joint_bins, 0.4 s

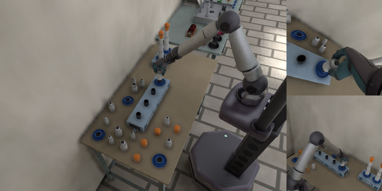R joints -4 37 2 101 -22 5 22, 618 65 911, 0 0 -100, 100 7 0, 32, tips 16 22 124, 25 70 125, 8 69 125, -11 43 56, -22 42 51. Torso joints 687. Base. Camera 15 886 1884, 44 -47 -77, -77 -64 -6

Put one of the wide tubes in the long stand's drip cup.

129 128 128 128 128 128 128 47 128 128 128 128 128 128 128 128 128 128 128 128 128 128 128 128 128 128 128
